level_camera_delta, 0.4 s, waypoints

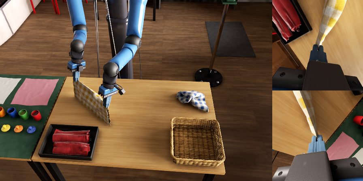R -405 989 1074, -21 96 -20, -68 -29 -67, 3. L -198 990 861, -21 96 -21, 68 30 67, 2. Base. Camera 1156, -2 72 70, 100 3 0

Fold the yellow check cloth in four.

R527520528500500500502 L527520528500500500499 B500500500
